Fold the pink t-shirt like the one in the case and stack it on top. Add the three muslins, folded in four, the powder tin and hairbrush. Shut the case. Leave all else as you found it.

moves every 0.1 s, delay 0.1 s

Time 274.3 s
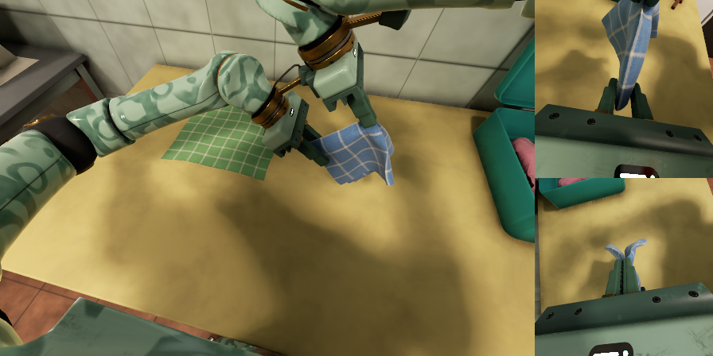C555 R544565325561577485476500403002e563506286 L530590327575563480475499403023e422567314 E515555

L501500501
L501499501500500500493
L500499500500500500493
L500500500
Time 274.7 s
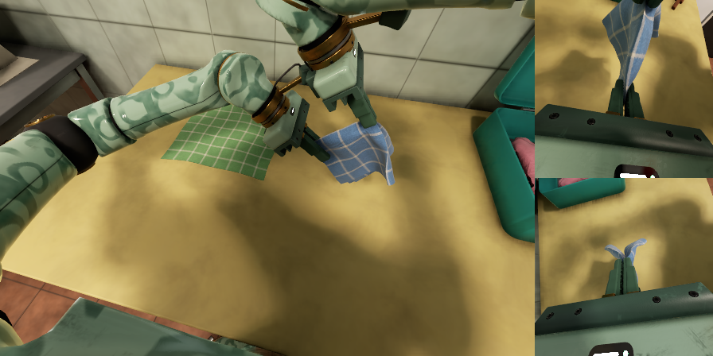C555 R544565325561577485476500403002e563506286 L531590327575563480475499403004e423567314 E515555

L500500500
hold
hold
hold
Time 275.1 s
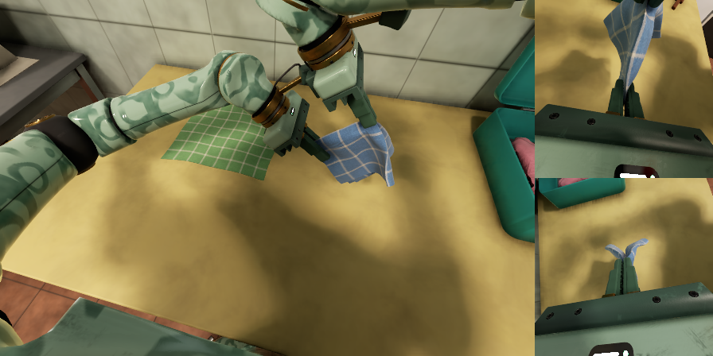C555 R544565325561577485476500403002e563506286 L531590327575563480475499403004e423567314 E515555

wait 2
R500498500502500504500 L496495502502499504500
R501496501503499508500 L493491504504499508500
R502495502504499510500 L493490504504499509500
R501495502504499510500 L493490504504499510500
